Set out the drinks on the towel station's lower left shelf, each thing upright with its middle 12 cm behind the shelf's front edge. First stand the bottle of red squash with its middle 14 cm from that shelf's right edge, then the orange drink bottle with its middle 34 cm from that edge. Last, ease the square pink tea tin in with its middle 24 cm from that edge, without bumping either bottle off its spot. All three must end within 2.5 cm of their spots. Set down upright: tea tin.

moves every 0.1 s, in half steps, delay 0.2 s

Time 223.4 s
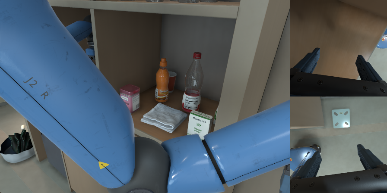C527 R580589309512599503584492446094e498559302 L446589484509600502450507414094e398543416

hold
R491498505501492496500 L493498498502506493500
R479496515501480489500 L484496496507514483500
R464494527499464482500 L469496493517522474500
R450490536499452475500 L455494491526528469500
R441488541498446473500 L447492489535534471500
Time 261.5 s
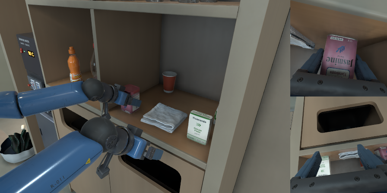C527 R502607369542567561418500557094e430563269 L486604442551553568420500560070e384569369

L500498500500500500490
L499498498500500500490
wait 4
L499480498
L497458490
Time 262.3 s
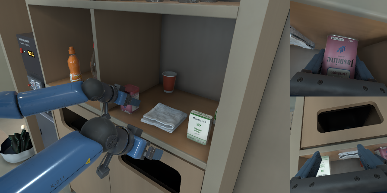C527 R502607369542567561418500557094e430563269 L486604442551553568420500560067e384569369

L487446472
L473442454
L455452434
L443468423
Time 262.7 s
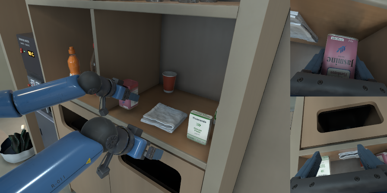C527 R502607369542567561418500557094e430563269 L484594436551554567420500560067e380570367

L430482427
L418490437500502500500
L408498457
L400504480
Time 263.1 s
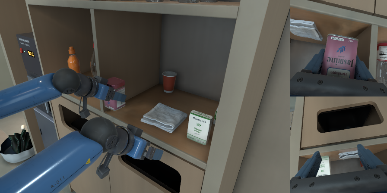C527 R502607369542567561418500557094e430563269 L469589420552553567421500561067e363571360

L398508510
L405508537
L415508559
L426510573502500499500
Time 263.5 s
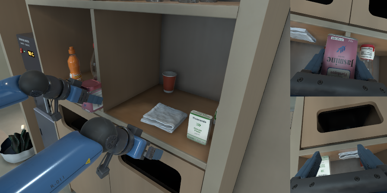C527 R502606369542567561418500557094e430563269 L447590422552554567421500561067e344569352

L435510580
L440510585
L448508591
L451508594
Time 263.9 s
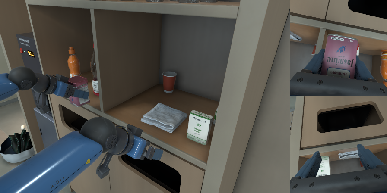C527 R502606369542567561418500557094e430563269 L432593439553553567421500562067e346568342

L456508597
L458510596
L461510591
L465508586
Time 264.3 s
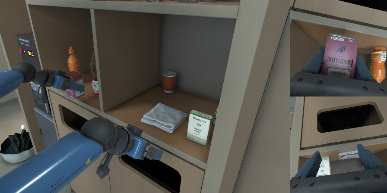C527 R502607369542567561418500557094e430563269 L422595460552553567421500562067e358570349

L474508579
L480506573
L491506566
L501506558
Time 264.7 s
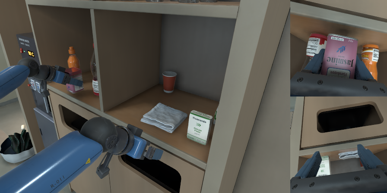C527 R502607369542567561418500557094e430563269 L416597478552553567421500562067e364571362

L511504551
L518504545
L522506539
L524506537
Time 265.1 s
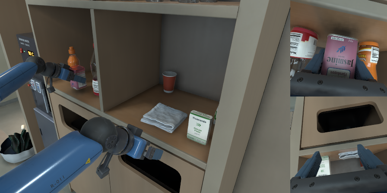C527 R502607369542567561418500557094e430563269 L418599490552553567421500561067e367570374

L525506534
L523508528
L513504515
hold
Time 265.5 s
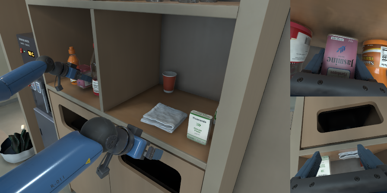C527 R502607369542567561418500557094e430563269 L423601497552553567421500561067e369569380

hold
hold
hold
L500508500
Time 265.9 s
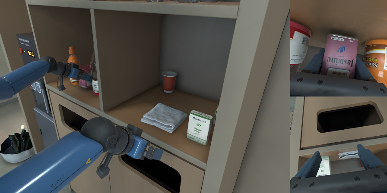C527 R502607369542567561418500557094e430563269 L424601498552553567421500561067e370568383

L500516500
L500514500
L499508498
hold
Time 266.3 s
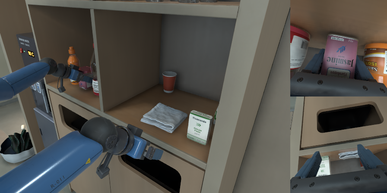C527 R502607369542567561418500557094e430563269 L424604499552553567421500561067e370568383

hold
hold
hold
L500500500500500500513
hold
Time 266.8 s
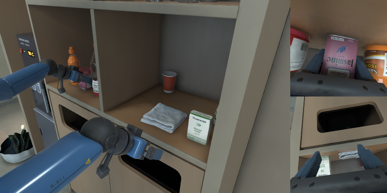C527 R502607369542567561418500557094e430563269 L424604498552553567421500561067e370568383

hold
hold
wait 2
L486494481
L470490463
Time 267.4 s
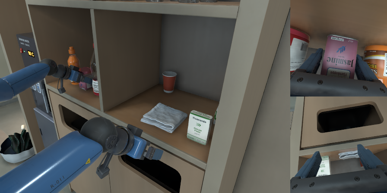C527 R502607369542567561418500557094e430563269 L424604498552553567421500561080e370568383

L457484448
L452478439
L449476436
L451474435
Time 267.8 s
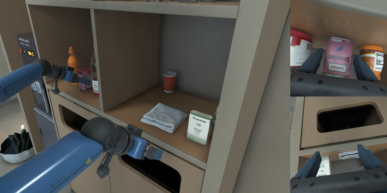C527 R502607369542567561418500557094e430563269 L417602490552553567421500561080e366571371

L452474437
L453474441
L462478451
L473484464
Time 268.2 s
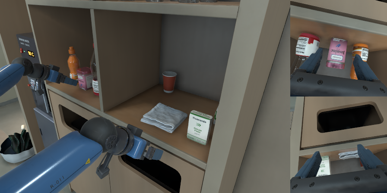C527 R502607369542567561418500557094e430563269 L406596475552553567421500561080e362571356

L486490481
hold
hold
hold
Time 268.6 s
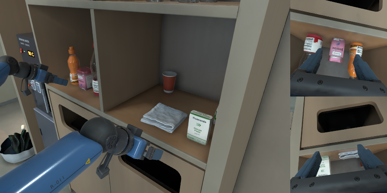C527 R502606369542567561418500557094e430563269 L401593469552553567421500561080e362571350

hold
hold
hold
hold
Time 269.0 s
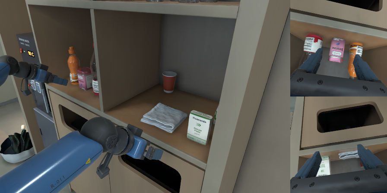C527 R502607369542567561418500557094e430563269 L401593469552553567421500561080e362571351

hold
hold
hold
hold
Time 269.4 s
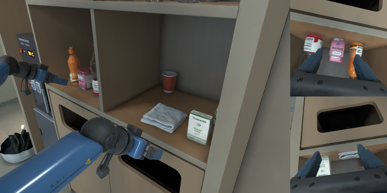C527 R502607369542567561418500557094e430563269 L401593469552553567421500561080e362571351

hold
hold
hold
hold
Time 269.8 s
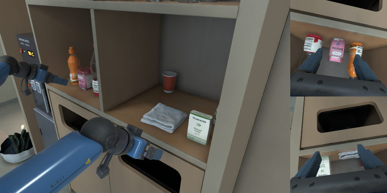C527 R502607369542567561418500557094e430563269 L401593469552553567421500561080e362571351

done
